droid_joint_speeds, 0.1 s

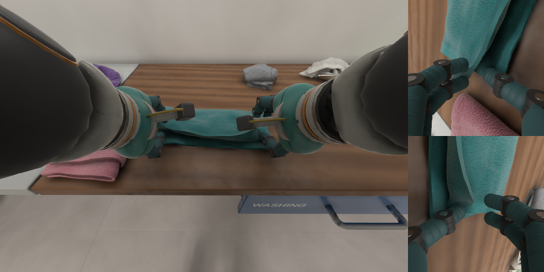R joints 60 49 -81 132 11 -91 91, 415 -124 836, 69 0 -72, 71 13 69, 20, tips 0 -20 145, 12 17 147, -12 17 147. L joints 89 40 -110 130 -160 88 -45, 410 94 836, 70 0 -71, -70 -13 -70, 15, tips 0 16 145, 12 -16 146, -12 -15 146. Torso joints 478. Base. Head 0 45. Camera 189 0 1034, 71 0 -71, 0 -100 0

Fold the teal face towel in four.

[0.00, 0.00, 0.00, -0.01, 0.00, 0.01, 0.00, 0.83, 0.000, 0.000, 0.000, 0.000, 0.000, 0.000, 0.000, 0.000, 0.000, 0.00, 0.00, 0.00, 0.00, 0.00, -0.01, 0.00, 0.85, 0.000, 0.000, 0.000, 0.000, 0.000, 0.000, 0.000, 0.000, 0.000, 0.000, 0.000, 0.000, 0.00, 0.00, 0.00]
